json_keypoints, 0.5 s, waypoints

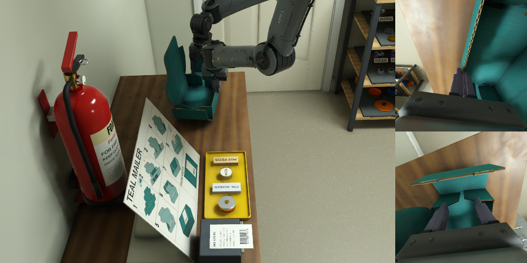R 405 -138 79, 2 14 -99, -100 -2 -2, 61. L 332 -57 60, 0 -25 -97, 100 0 0, 2. Base. Camera 99 1301 1025, 18 -74 -65, -98 -18 -7
{"right": {"points": [402.5, -155.2, 197.4, 445.3, -137.5, 79.5, 364.5, -138.8, 77.7]}, "left": {"points": [331.8, -27.4, 176.2, 343.0, -56.9, 59.9, 320.7, -56.9, 59.9]}, "base": [0.0, 0.0, 0.000]}

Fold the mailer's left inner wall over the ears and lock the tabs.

{"right": {"points": [403.5, -155.6, 189.2, 444.2, -138.6, 70.4, 362.5, -139.3, 70.4]}, "left": {"points": [332.3, -27.1, 175.4, 357.3, -55.5, 58.8, 307.1, -56.0, 59.0]}, "base": [0.0, 0.1, 0.000]}
